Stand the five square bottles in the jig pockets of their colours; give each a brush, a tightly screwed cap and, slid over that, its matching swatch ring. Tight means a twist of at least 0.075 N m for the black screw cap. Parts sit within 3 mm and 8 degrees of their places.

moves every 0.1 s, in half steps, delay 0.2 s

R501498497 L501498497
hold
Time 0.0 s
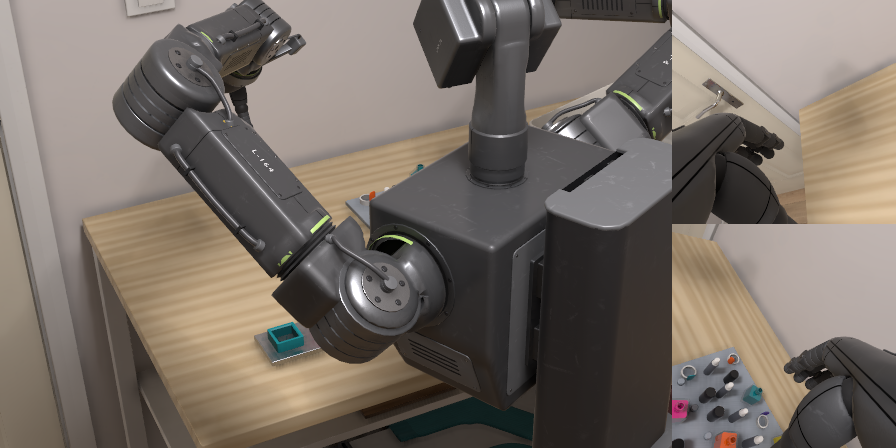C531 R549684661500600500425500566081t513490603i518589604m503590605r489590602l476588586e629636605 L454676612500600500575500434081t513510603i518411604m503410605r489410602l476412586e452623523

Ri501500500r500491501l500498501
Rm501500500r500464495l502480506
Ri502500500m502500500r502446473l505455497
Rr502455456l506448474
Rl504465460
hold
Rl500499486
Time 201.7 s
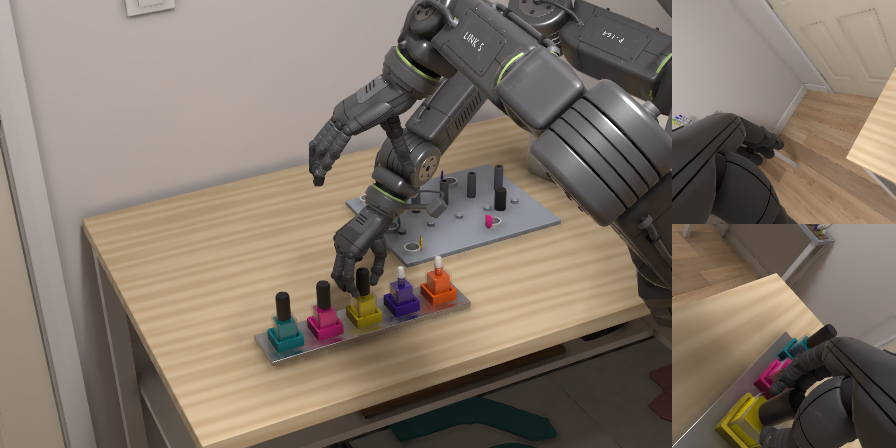C531 R501733595501600501419501442024t511521604i521558605m505558605r492533550l482533546e573653647 L503648525500600500600500502081t513510603i518411604m503410605r489410602l476412586e554609454

R503498498496370500500t501500500r500500502
R504498495496362500500e435558420
R504498495496372500500r500500502l500500501
R504498495497410502500e449510428
R503498498498452501500t500504500i500496500m500496500r500501502
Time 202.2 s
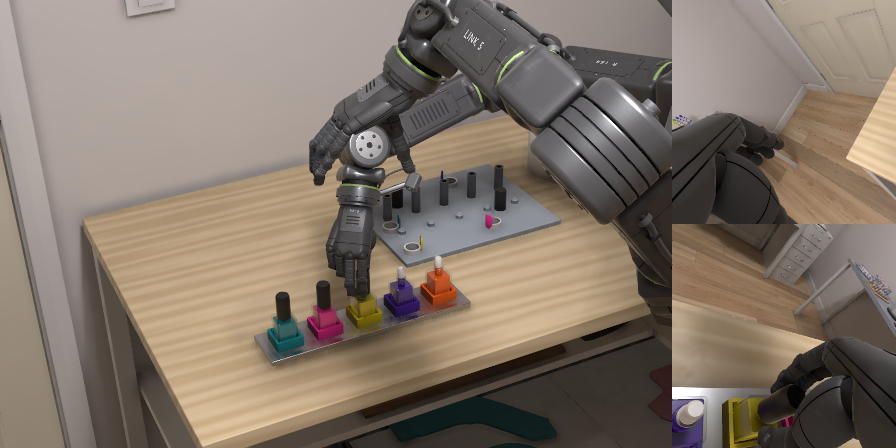C531 R501733595501600501486501401025t512521604i520559605m505558605r492533553l482533549e569672643 L503648525500600500600500502081t513510603i518411604m503410605r489410602l476412586e554609454

R504500500t500505500i500495500m500495500
Rt500505500i500494500m500495500
R503500501t500504500i500494500m500495500
Rt500499500i500496500m500495500
Rt500504499i500498499m500499499
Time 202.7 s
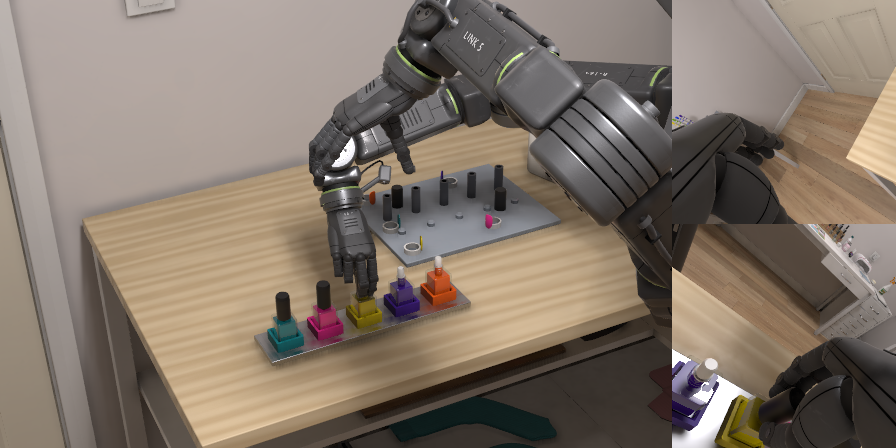C531 R501733595500600499525499403017t512524605i520554606m505553605r492534556l482533550e562674634 L503648525500600500600500502081t513510603i518411604m503410605r489410602l476412586e554609454

Rt501510497i499496498m500497498r500500498l501500499
Rt502517495i499494498m500496497l501500498
Ri499493498m500494498r500500497
R503500501500502500500i499492497m500494497l501500498
R503500501500530500500r500500498l501500498
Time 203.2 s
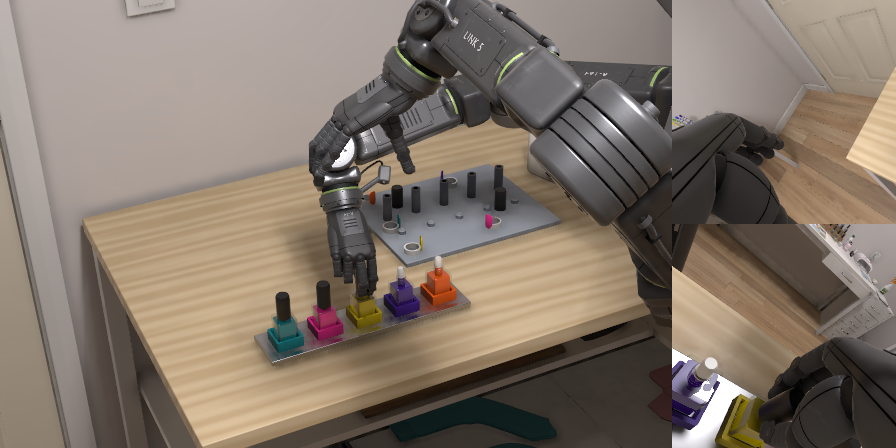C531 R501733595500600499525499403014t513525604i520553605m505552605r492534554l482533549e562673634 L503648525500600500600500502081t513510603i518411604m503410605r489410602l476412586e554609454

R503500501501572502500m500493497r500500498
R503500501501610502500i498492498m500494498r500500498l500500498e561472582
R504500502500630500500
R504500502498628501500r500500498l500500498e549430557 Le497500502
R503500501497618502500
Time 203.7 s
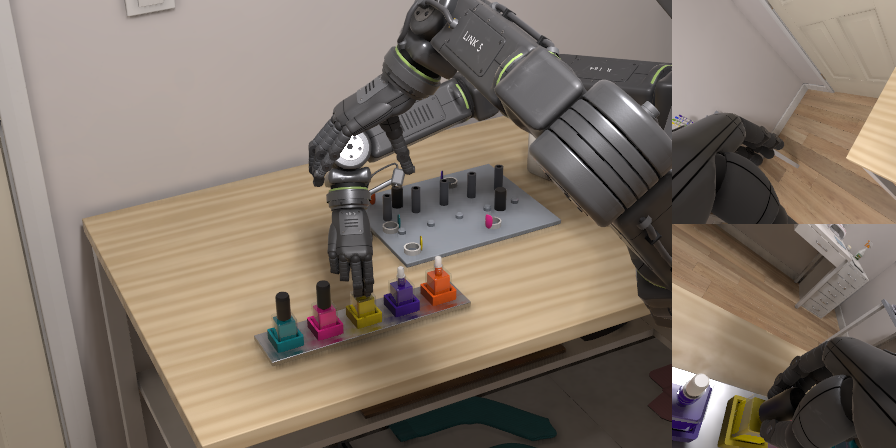C531 R501733595500600501495501400013t513526604i520552605m505551605r492534551l483533546e567672641 L503648525500600500600500502081t513510603i518411604m503410605r489410602l476412586e554609454

R503500498497606502500
R503500498497594502500r500501498l500501499
R504500500497580502500e479396454
R507500500497572499500e492454479
R504500500497570499500
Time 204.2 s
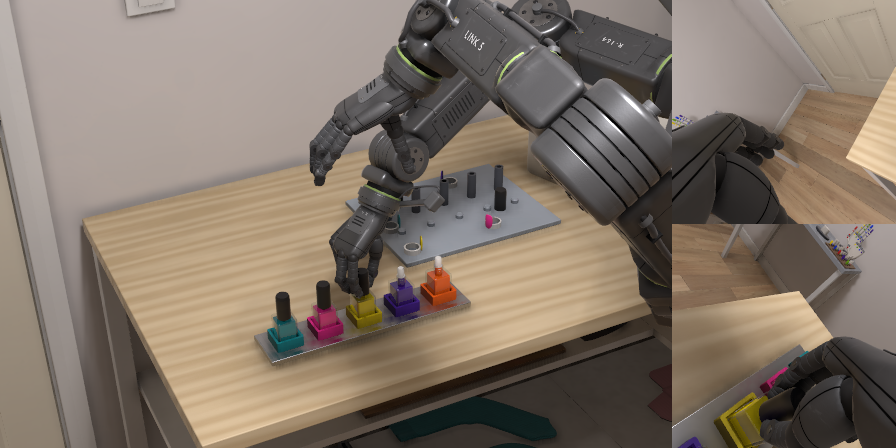C531 R501733595500600501424501435014t513526604i520552605m506551605r492534549l483533544e572654646 L503648525500600500600500502081t513510603i518411604m503410605r489410602l476412586e554609454

R503502501498586501500r499501499l500501499
R501500502499610503500
R501500502501628502500e469548476
R500500500501636502500t502512497i499493498
R500498500501606502500t501505499i500497499m500497499
